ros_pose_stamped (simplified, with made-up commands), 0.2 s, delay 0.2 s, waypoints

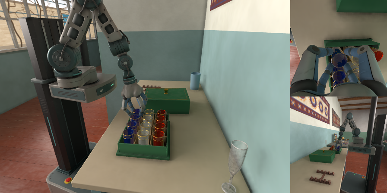R 384 -17 86, 17 4 -99, 84 -53 12, 52, tips 0 -36 157, 36 0 157, 0 35 157, -35 0 158. Base. Camera 708 -690 481, -35 85 -39, 93 37 -2
pose: {position: {x: 0.3845, y: -0.0172, z: 0.0855}, orientation: {x: 0.871, y: 0.483, z: 0.083, w: 0.024}}
gripper: {position: 0.0521}
thumb: {thumb_x: 0.0000, thumb_y: -0.0358, thumb_z: 0.1569}
index: {index_x: 0.0361, index_y: 0.0000, index_z: 0.1569}
middle: {middle_x: 0.0000, middle_y: 0.0353, middle_z: 0.1573}
ring: {ring_x: -0.0347, ring_y: 0.0000, ring_z: 0.1575}
base: {forward: 0.0000, left: 0.0000, turn_left: 0.000}

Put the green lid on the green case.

pose: {position: {x: 0.3846, y: -0.0172, z: 0.0855}, orientation: {x: 0.871, y: 0.483, z: 0.084, w: 0.023}}
gripper: {position: 0.0612}
thumb: {thumb_x: 0.0000, thumb_y: -0.0397, thumb_z: 0.1568}
index: {index_x: 0.0404, index_y: 0.0000, index_z: 0.1568}
middle: {middle_x: 0.0000, middle_y: 0.0403, middle_z: 0.1573}
ring: {ring_x: -0.0416, ring_y: 0.0000, ring_z: 0.1575}
base: {forward: 0.0007, left: 0.0000, turn_left: 0.001}
